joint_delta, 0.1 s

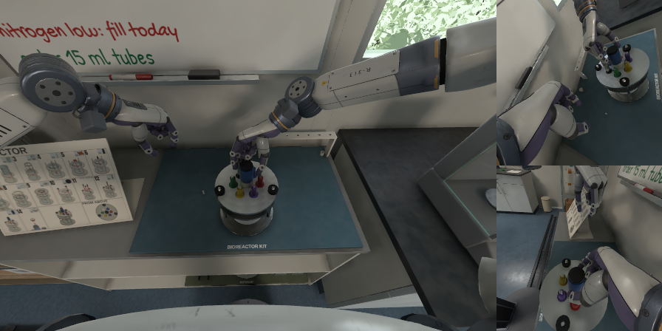R joints 119 24 -134 99 -8 39 137, 448 3 1042, -48 15 -86, 33 94 -2, 33, tips 15 14 124, 15 80 126, 6 43 74, -10 40 64, -22 39 60. L joints 75 68 -61 121 92 -69 2, 473 216 1096, 0 0 -100, -65 76 0, 22, tips 15 -21 125, 15 -73 126, 6 -43 74, -10 -40 66, -21 -39 60. Torso joints 728. Base. Head 0 50. Camera 127 0 1435, 64 0 -77, 0 -100 0

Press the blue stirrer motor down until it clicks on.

R517502502502504511509499t500500500i500500500m500501499r500500501l500500500 L500500500501500500500499t500500500i500500500m500500500r500500500l500500500 B500500500
